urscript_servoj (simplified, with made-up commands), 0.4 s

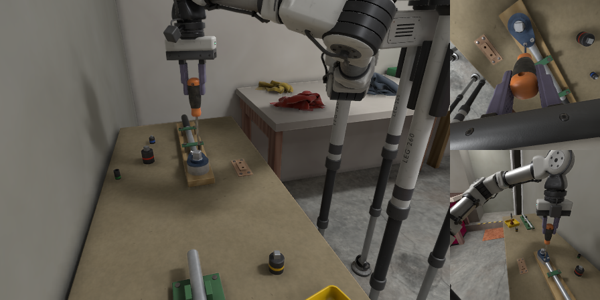R joints -57 115 71 104 62 101 -121, 678 -12 223, 1 1 -100, 92 -39 1, 29. Torso joints 583. Camera 799 677 392, -24 -87 -44, -96 29 -4
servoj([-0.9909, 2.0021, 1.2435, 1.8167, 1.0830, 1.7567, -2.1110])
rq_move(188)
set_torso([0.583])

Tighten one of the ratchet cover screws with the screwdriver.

servoj([-0.9911, 2.0191, 1.2578, 1.8069, 1.0642, 1.7490, -2.3134])
rq_move(209)
